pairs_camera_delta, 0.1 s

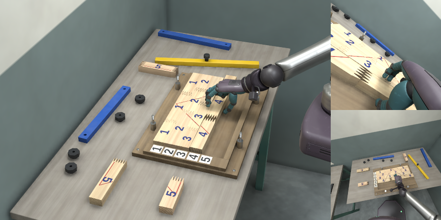R 188 -12 1888, -30 70 65, -89 -44 7, 50, tips 15 15 124, 24 80 125, 6 80 125, -10 40 66, -21 39 60. Base. Camera 1148, -2 -81 -59

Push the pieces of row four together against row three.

position x=+26 y=-40 z=+54 grip=+1 thumb thumb_x=+0 thumb_y=-1 thumb_z=+0 index index_x=+0 index_y=+0 index_z=+0 middle middle_x=+0 middle_y=+0 middle_z=+0 ring ring_x=+0 ring_y=+0 ring_z=-1 little little_x=+0 little_y=+0 little_z=+0 | base forward=+0 left=+0 turn_left=+0.0
